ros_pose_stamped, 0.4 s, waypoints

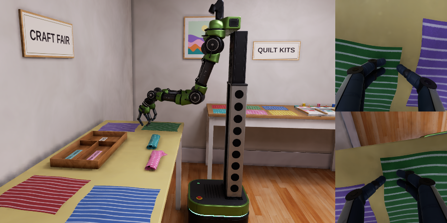R 570 -105 838, -2 0 -100, -100 8 2, 22, tips 0 -20 145, 12 20 147, -12 19 146. L 587 90 839, -3 0 -100, 100 -4 -3, 23, tips 0 21 146, 12 -20 147, -12 -19 147. Base. Camera 250 2167 1326, 8 -98 -18, -100 -8 1
right_pose: {position: {x: 0.5700, y: -0.1055, z: 0.8379}, orientation: {x: 0.678, y: -0.735, z: -0.009, w: 0.009}}
right_gripper: {position: 0.0224}
right_thumb: {thumb_x: 0.0000, thumb_y: -0.0203, thumb_z: 0.1453}
right_index: {index_x: 0.0115, index_y: 0.0196, index_z: 0.1467}
right_middle: {middle_x: -0.0115, middle_y: 0.0190, middle_z: 0.1463}
left_pose: {position: {x: 0.5867, y: 0.0905, z: 0.8387}, orientation: {x: -0.722, y: -0.692, z: 0.009, w: 0.010}}
left_gripper: {position: 0.0229}
left_thumb: {thumb_x: 0.0000, thumb_y: 0.0206, thumb_z: 0.1455}
left_index: {index_x: 0.0115, index_y: -0.0195, index_z: 0.1468}
left_middle: {middle_x: -0.0115, middle_y: -0.0194, middle_z: 0.1468}
base: {forward: 0.0000, left: 0.0000, turn_left: 0.000}

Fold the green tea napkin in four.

right_pose: {position: {x: 0.5698, y: -0.1075, z: 0.8188}, orientation: {x: 0.678, y: -0.735, z: -0.009, w: 0.009}}
right_index: {index_x: 0.0115, index_y: 0.0189, index_z: 0.1467}
right_middle: {middle_x: -0.0115, middle_y: 0.0182, middle_z: 0.1462}
left_pose: {position: {x: 0.5866, y: 0.0905, z: 0.8196}, orientation: {x: -0.722, y: -0.692, z: 0.009, w: 0.010}}
left_gripper: {position: 0.0233}
left_thumb: {thumb_x: 0.0000, thumb_y: 0.0205, thumb_z: 0.1458}
left_index: {index_x: 0.0115, index_y: -0.0198, index_z: 0.1469}
left_middle: {middle_x: -0.0115, middle_y: -0.0196, middle_z: 0.1469}
base: {forward: 0.0000, left: -0.0001, turn_left: 0.000}
